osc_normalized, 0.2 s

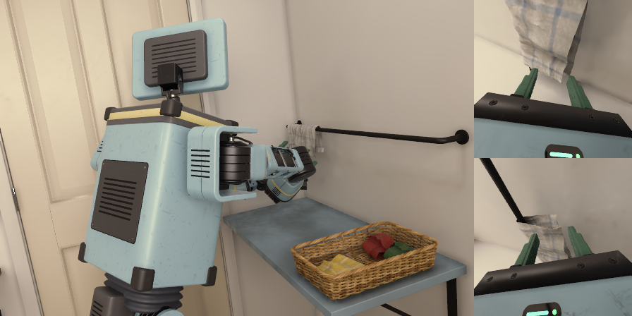R 692 -46 1049, 83 -27 50, 47 -15 -87, 55. L 773 126 1067, 86 -6 50, 50 -2 -87, 56. Base. Camera -588 -930 1352, 69 70 -17, 69 -71 -13

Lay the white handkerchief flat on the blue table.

[0.073, -0.026, 0.041, 0.000, 0.000, 0.000, -0.01, 0.072, -0.006, 0.042, 0.000, 0.000, 0.000, -0.01, 0.000, 0.000, 0.000]
